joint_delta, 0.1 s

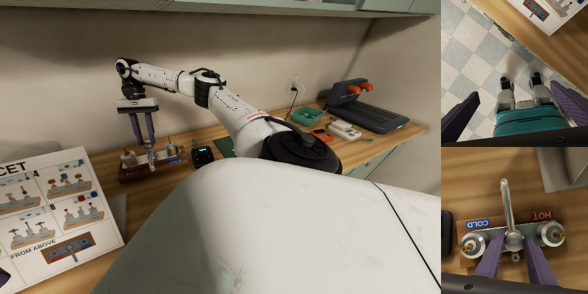R joints 94 51 -87 49 -77 103 -114, 527 -432 137, -12 26 -96, 91 42 0, 35. L joints 126 19 -82 103 -51 100 -89, 304 29 324, 0 0 -100, 0 -100 0, 128. Torso joints 396. Base. Head -71 39. Camera 97 -81 495, 25 -73 -63, -95 -32 0

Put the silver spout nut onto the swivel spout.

R496500500500500497499513 L500500500499500500500500 B500500500
